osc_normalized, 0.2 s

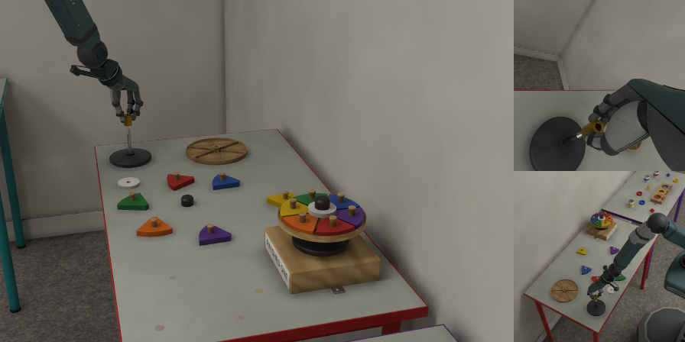R 457 399 134, 1 0 -100, 72 69 1, 14, tips 15 32 124, 23 60 125, 6 61 125. Base. Camera 470 -1396 761, 18 89 -41, 98 -19 0

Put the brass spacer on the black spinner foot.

[-0.001, 0.008, -0.019, 0.013, -0.017, 0.015, 1.00, 0.000, 0.000, 0.000, 0.000, 0.000, 0.000, 0.000, 0.000, 0.000, 0.000, 0.000, 0.000]
